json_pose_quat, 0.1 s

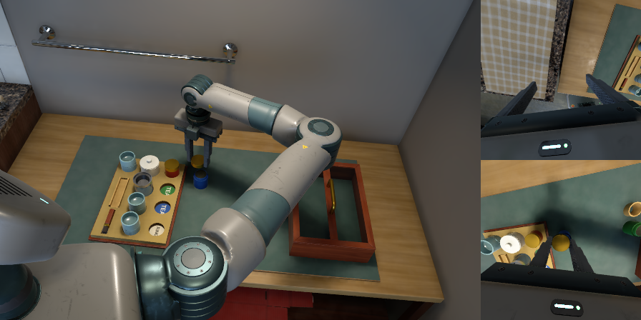R 597 -354 109, 0 0 -100, -61 -79 0, 45. L 647 274 281, 0 0 -100, 0 -100 0, 128. Base. Camera -227 -185 1015, 64 -24 -73, -27 -96 8
{"right": {"position": [0.597, -0.354, 0.109], "rotation": [0.001, 0.947, -0.322, 0.002], "gripper": 0.045}, "left": {"position": [0.647, 0.274, 0.281], "rotation": [0.000, -1.000, 0.000, 0.001], "gripper": 0.128}, "base": [0.000, 0.000, 0.000]}

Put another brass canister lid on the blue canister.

{"right": {"position": [0.582, -0.359, 0.099], "rotation": [0.002, 0.946, -0.323, -0.003], "gripper": 0.035}, "left": {"position": [0.648, 0.274, 0.280]}}
